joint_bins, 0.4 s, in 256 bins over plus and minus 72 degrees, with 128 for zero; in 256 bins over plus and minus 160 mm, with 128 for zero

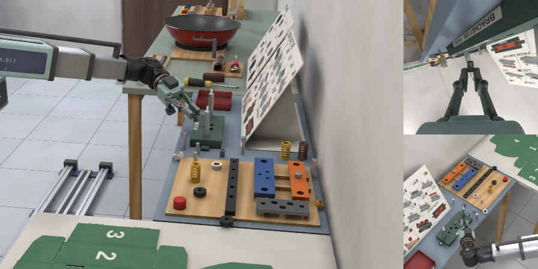R joints -40 77 97 97 -74 -82 -64, 692 250 880, 67 -68 -30, 75 62 24, 12. Torso joints 609. Camera 813 -1337 1487, -5 92 -39, 100 7 4

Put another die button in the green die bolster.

127 124 139 139 121 127 120 0 128
